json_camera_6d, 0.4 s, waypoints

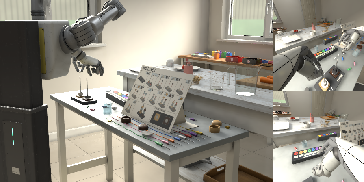R -250 -105 2042, 8 75 65, 99 3 -16, 32, tips 13 18 134, 16 84 135, 7 47 80, -11 43 71. L -374 -140 2184, 11 95 -29, -98 5 -20, 2, tips 16 -37 135, 18 -63 135, 7 -47 73, -11 -44 65. Base. Camera 529, 0 -98 -22
{"right": {"position": [-0.250, -0.105, 2.042], "rotation": [0.145, -0.657, 0.740, 0.986, 0.034, -0.162], "gripper": 0.032, "thumb": [0.013, 0.018, 0.134], "index": [0.016, 0.084, 0.135], "middle": [0.007, 0.047, 0.080], "ring": [-0.011, 0.043, 0.071]}, "left": {"position": [-0.374, -0.140, 2.184], "rotation": [0.174, -0.306, -0.936, -0.979, 0.049, -0.197], "gripper": 0.002, "thumb": [0.016, -0.037, 0.135], "index": [0.018, -0.063, 0.135], "middle": [0.007, -0.047, 0.073], "ring": [-0.011, -0.044, 0.065]}, "base": [0.000, 0.000, 0.000]}

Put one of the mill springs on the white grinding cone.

{"right": {"position": [-0.250, -0.105, 2.042], "rotation": [0.144, -0.657, 0.740, 0.986, 0.035, -0.161], "gripper": 0.032, "thumb": [0.013, 0.018, 0.134], "index": [0.016, 0.084, 0.135], "middle": [0.007, 0.047, 0.080], "ring": [-0.011, 0.043, 0.071]}, "left": {"position": [-0.372, -0.121, 2.169], "rotation": [0.175, -0.306, -0.936, -0.979, 0.049, -0.199], "gripper": 0.000, "thumb": [0.016, -0.042, 0.133], "index": [0.018, -0.058, 0.134], "middle": [0.007, -0.047, 0.073], "ring": [-0.011, -0.044, 0.066]}, "base": [0.000, 0.000, 0.000]}
